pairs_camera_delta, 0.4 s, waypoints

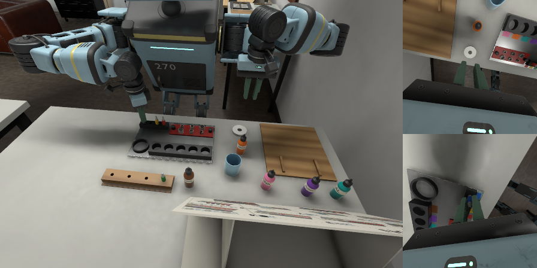R -228 -66 746, -1 70 71, -42 -65 64, 12. L 160 -128 625, -1 70 71, -99 -8 6, 18. Base. Camera 543, 2 -70 -71

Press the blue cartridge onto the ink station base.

R: position x=-1 y=+6 z=+6 rotation rx=+0.0 ry=-0.1 rz=+0.1 grip=-11 | L: position x=+0 y=+0 z=+0
